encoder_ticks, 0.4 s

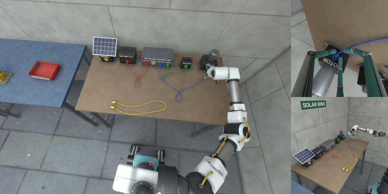R joints 75 43 -52 58 -128 61 102, 878 -389 48, 64 -9 -76, 5 100 -8, 27, tips 0 -19 200, 19 11 200, -14 12 200. Torso joints 264. Base. Camera 137 2 946, 41 8 -91, 18 -98 -1
2901,2533,1451,2711,593,2740,3204,27,0,-19,200,19,11,200,-14,12,200,264,0,0,2048

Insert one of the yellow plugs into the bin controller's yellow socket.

2902,2535,1451,2715,593,2743,3205,25,0,-19,200,16,9,200,-16,9,199,264,0,0,2048
